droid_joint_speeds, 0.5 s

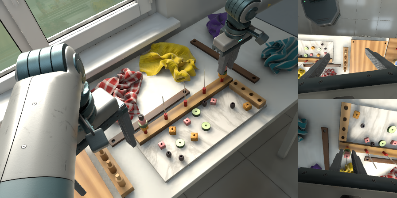R joints 105 41 -97 115 -87 87 -96, 576 -194 111, 15 -3 -99, 19 98 0, 30. L joints -22 136 35 105 132 -83 35, 507 348 301, 0 0 -100, 0 100 0, 128. Torso joints 574. Camera 219 409 780, 54 -38 -76, -70 -69 -15

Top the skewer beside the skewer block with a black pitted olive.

[-0.09, -0.11, 0.02, 0.21, 0.11, -0.03, 0.30, 0.79, 0.00, 0.00, 0.00, 0.00, 0.00, 0.00, 0.00, 0.00, 0.001]
